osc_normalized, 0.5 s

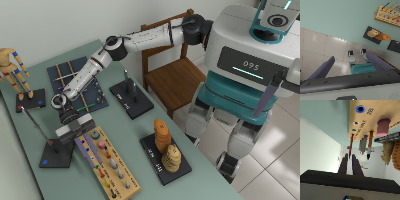R 599 -322 138, 39 88 -25, -91 41 0, 16. L 350 128 417, 0 0 -100, 0 -100 0, 128. Base. Camera 761 -12 884, -52 -31 -80, -51 86 0

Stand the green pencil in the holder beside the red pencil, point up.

[-0.407, -0.133, 0.181, -0.381, -0.171, 0.325, 0.75, 0.000, 0.000, 0.000, 0.000, 0.000, 0.000, -1.00, 0.000, 0.000, 0.000]
